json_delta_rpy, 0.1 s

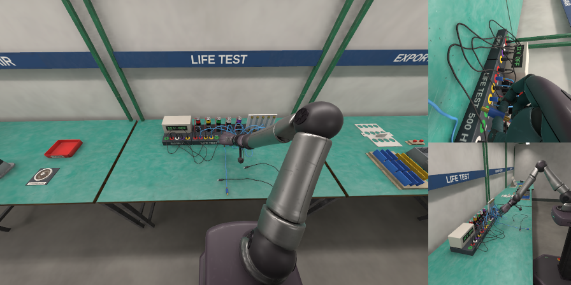R 628 65 117, 66 -5 -75, 15 99 7, 0, tips 20 36 106, 19 57 108, 6 45 63, -10 43 55, -22 42 50. Base. Camera 21 151 783, 67 -2 -74, -3 -100 0

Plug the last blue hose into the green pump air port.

{"arm": {"position": {"x": 18.0, "y": 2.0, "z": -2.8}, "rotation": {"roll": -0.3, "pitch": -4.0, "yaw": -0.6}}}
